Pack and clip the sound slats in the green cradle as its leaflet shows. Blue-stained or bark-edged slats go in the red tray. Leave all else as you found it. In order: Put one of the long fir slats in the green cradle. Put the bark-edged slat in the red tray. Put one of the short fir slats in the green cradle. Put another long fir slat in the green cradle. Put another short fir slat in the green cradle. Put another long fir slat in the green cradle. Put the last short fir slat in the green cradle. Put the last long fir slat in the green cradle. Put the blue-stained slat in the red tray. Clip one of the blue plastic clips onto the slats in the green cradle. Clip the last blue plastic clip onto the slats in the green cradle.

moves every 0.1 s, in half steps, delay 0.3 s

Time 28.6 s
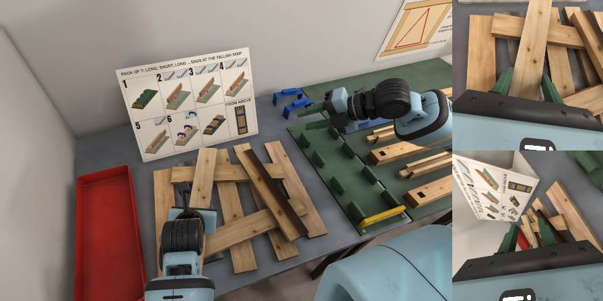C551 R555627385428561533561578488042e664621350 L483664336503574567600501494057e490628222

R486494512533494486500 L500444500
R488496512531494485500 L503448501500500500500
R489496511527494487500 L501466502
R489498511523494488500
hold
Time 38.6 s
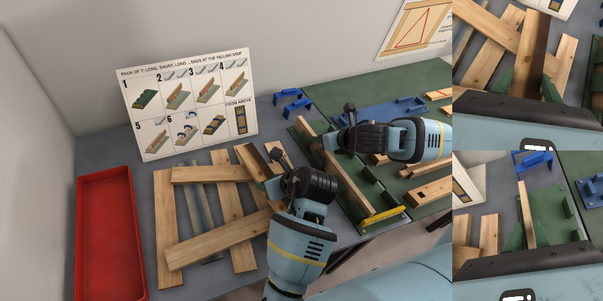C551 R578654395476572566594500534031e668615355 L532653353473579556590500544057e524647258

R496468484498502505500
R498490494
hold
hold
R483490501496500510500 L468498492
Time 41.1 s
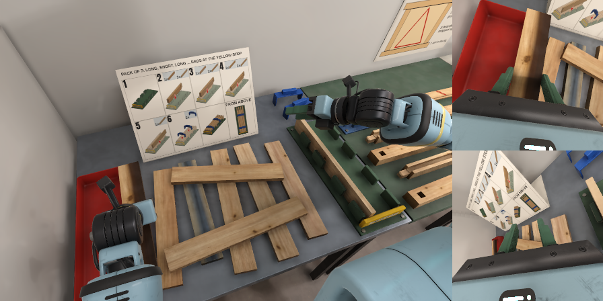C551 R549626391436556553574561526040e658617354 L437653327479579558594500535057e479620226

hold
L502500499
L502498499
L500504500
L497532499
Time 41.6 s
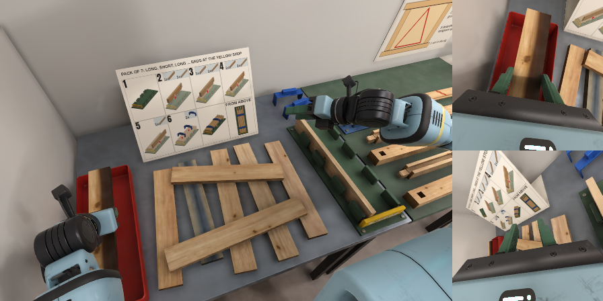C551 R549626391436556553575561526040e658617354 L424653324480579558594500533057e476617226

L497560497499500498500
R500500500 L497572497
L497566497498500501500
L498552496
L499532498
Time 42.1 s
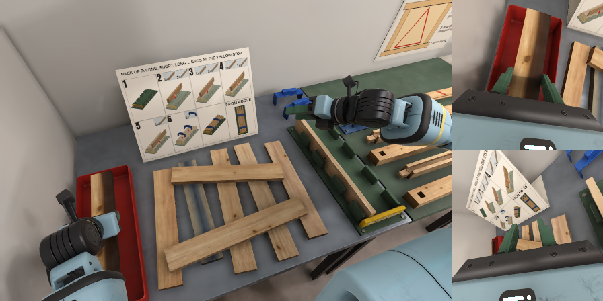C551 R549626391436556553575561526040e658617354 L423661323480579558594499533057e478620228

L500516500
L500506500500500500517
hold
hold
hold
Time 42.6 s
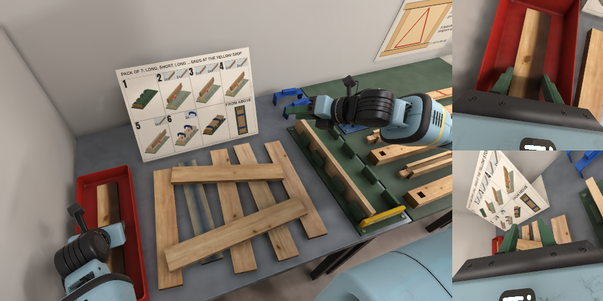C551 R549626391436556553575561526040e658617354 L423671323480579557594500533057e480622229

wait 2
L500494500
L500466500
L503434503
L510416509500506500500
L519416514501514497500
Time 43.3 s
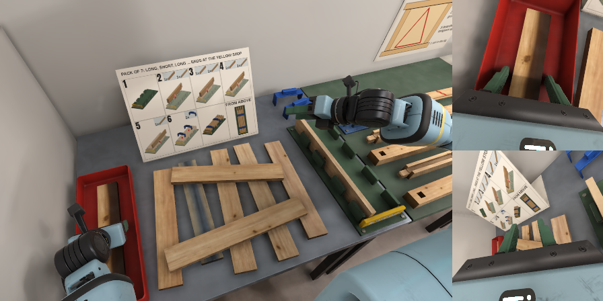C551 R549626391436556553575561526040e658617354 L423670323480580557594500533074e479621229

L535446522501524497500
L550480531502532499500
L556500535502536499500
L556502535502536499500
L555502533501536497500
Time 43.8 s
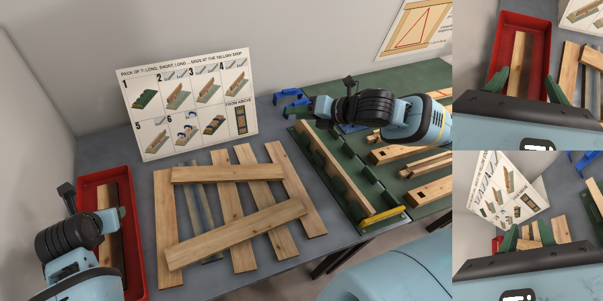C551 R549626391436556553574561526040e658617354 L429652327488579560598499521074e475615228

L555502533501538497503
L555502533502538499500
L555504533502536499500
L556504531502536499500
L554502531502536499500
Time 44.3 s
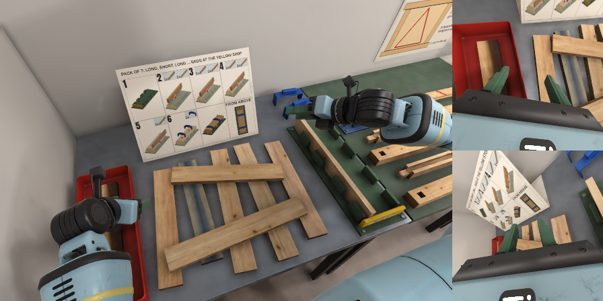C551 R549626391436556553575561526040e658617354 L444653336510578561599498486077e473616234

L554502531501536497500
L554502531501538497500
L554504530502538499500
L554504530502536499503
L555502529501536497500
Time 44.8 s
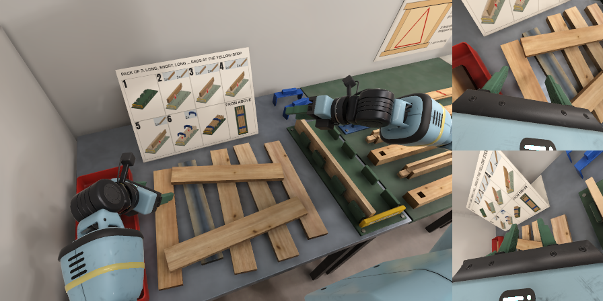C551 R549626391436556553575561526040e658617354 L459653345531577555588498453077e473617245

L554502530502536499500
L554504530502536499500
L554504530501536497500
L553502528502536499500
L551502529502536499500
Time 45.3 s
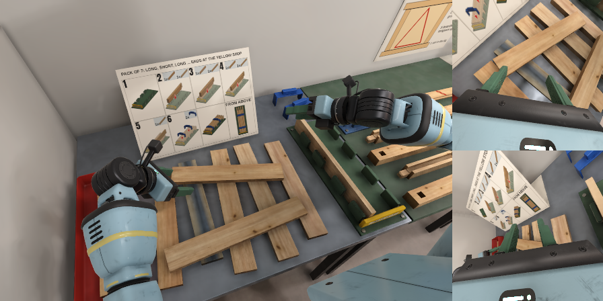C551 R549626391436556553575561526040e658617354 L474654353549576542567498426080e475618258

L551504529502536499500
L554504530502536499500
L553504528502536499500
L551502529502536499503
L551502529502538499500
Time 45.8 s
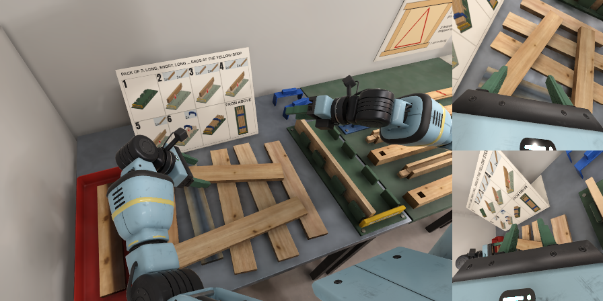C551 R549626391436556553575561526040e658617354 L488655360562575524538499408080e480617275

L546502526502534499500
L528502516500520500500
hold
L500500500
L500500500500500500500
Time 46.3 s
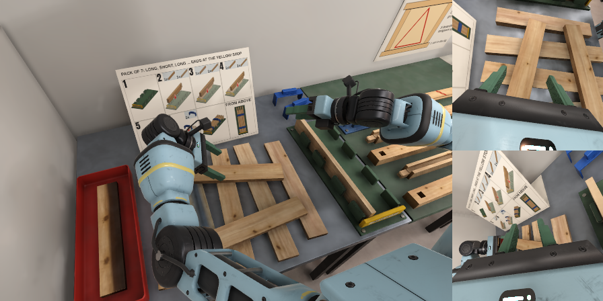C551 R549626391436556553575561526040e658617354 L501655368567574504506500400083e487613291

hold
L503504501
L512518502
L522534501500502500496
L523542503
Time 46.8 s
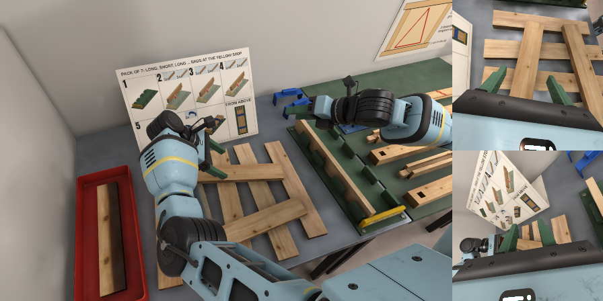C551 R549626391436556553574561526040e658617354 L502655368567574503505500400083e487613291

L517542504503502501497
L509538501
L502534499500500500500
L500520500
hold
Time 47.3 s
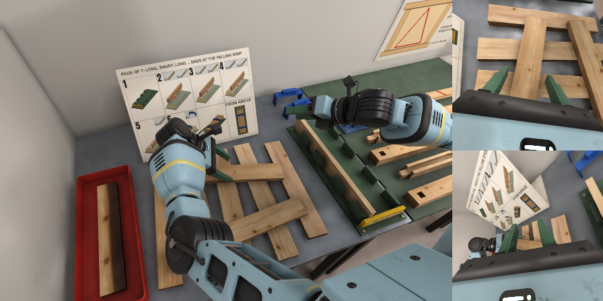C551 R549626391436556553575561526040e658617354 L507664369567574503503501400076e491616292

L498500501
L498500501500500500460
L500500500500500500460
L500500500500500500460
L500500500500498500460
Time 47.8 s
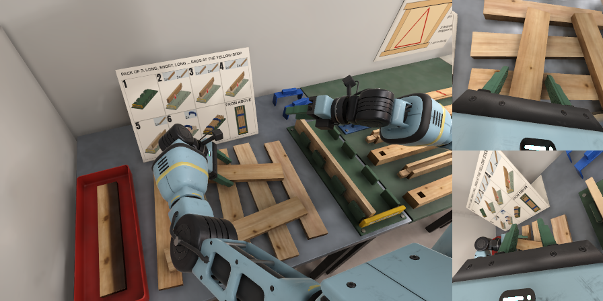C551 R549626391436556553574561526040e658617354 L507668369567574502503500400076e492616293

L500500500500500500490
L500500500500500500490
L500500500500500500490
hold
hold
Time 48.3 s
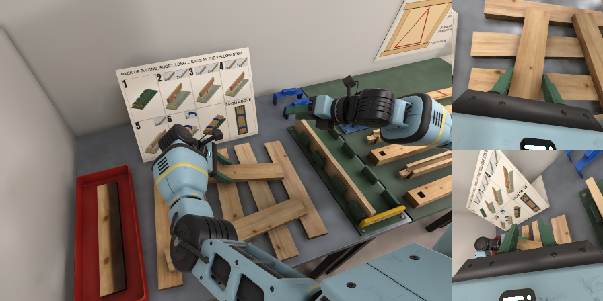C551 R549626391436556553574561526040e658617354 L507668369567574502503500400057e492616293

hold
L500496500
L500478500
L500458500
L500446500
L500448500
L500468500
hold
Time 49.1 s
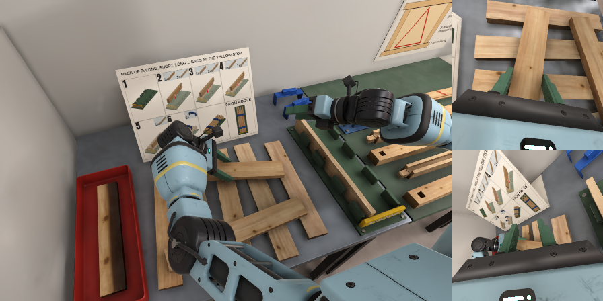C551 R549626391436556553574561526040e658617354 L507662369567574503504500400057e490615292

hold
L500498500
L502496499500498500500
L509492501496490500500
L517488499488480498500
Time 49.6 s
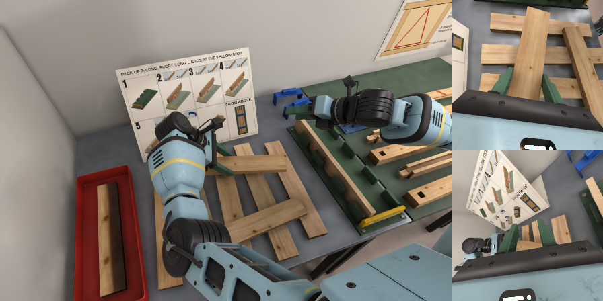C551 R549626391436556553575561526040e658617354 L507657369567574503504500400057e489615291

L523484499485472495500
L526482500485468495500
L526482500485466495500
L526482500484466494500
L525482498484466492500
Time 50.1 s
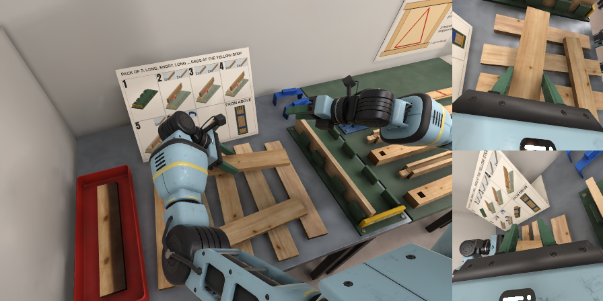C551 R549626391436556553574561526040e658617354 L510654368567574508520492402057e489618287

L528484499484468492500
L528484499485468491500
L526484500486466488500
L525486498486466488500
L525486498486468488500
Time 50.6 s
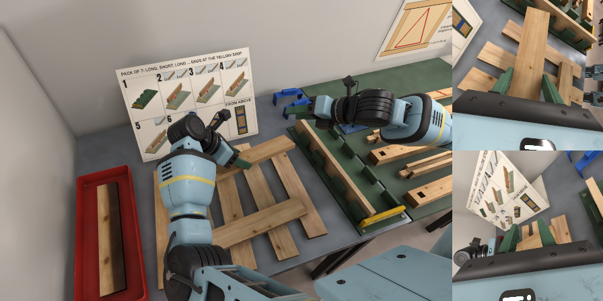C551 R549626391436556553574561526040e658617354 L517649368567572519549477416057e490623281

L528486499488468488500
L526488500490468487500
L525490498490466487500
L525490498489466485500
L525490498491468484500
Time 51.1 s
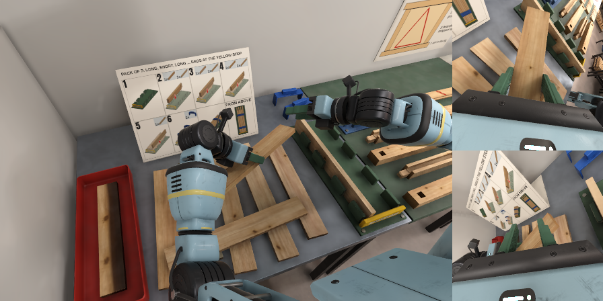C551 R549626391436556553574561526040e658617354 L524646368566568532569462439057e492629274

L525490498494468485500
L525490498494466485500
L525492498493466483500
L525492498495468483500
L525492498498468484500
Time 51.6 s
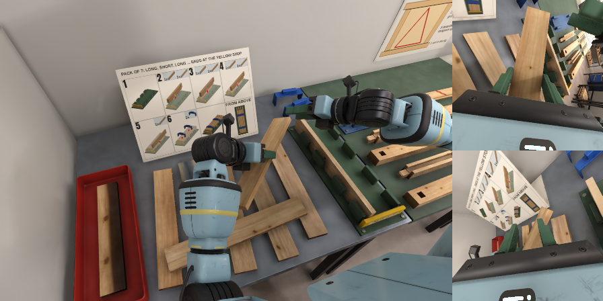C551 R549626391436556552574561526040e658617354 L531643368562562548578448466057e498635267

L524494496498466484500
L526496495499466483500
L527496497499468483500
L525496498500468485500
L525496498502466484500
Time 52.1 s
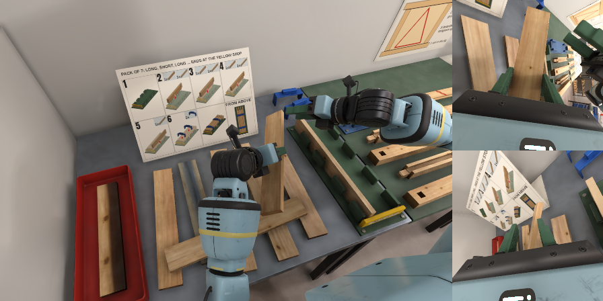C551 R549626391436556553574561526040e658617354 L537641367553556564576435494057e508642259

L524498496504466483500
L523500497503470486500
L518500497504476488500
L512498497501486493500
L504500498501494497500
